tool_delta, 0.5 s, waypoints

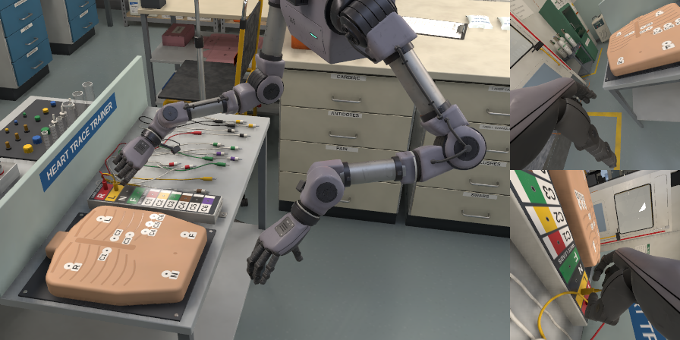R -404 976 1401, -66 74 -10, -11 -22 -97, 12, tips 16 28 108, 23 65 109, 5 44 76, -11 40 66, -27 38 60. L 41 903 960, 0 100 0, 92 0 39, 96, tips 15 12 123, 26 -105 124, 5 -106 125, -16 -106 122, -40 -102 103. Base. Camera 1044, 0 56 83, 100 1 0

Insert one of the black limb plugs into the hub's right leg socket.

R520317417519551504500t500500500i500500500m500500498r500500500l500500499 L501500500 B500500500
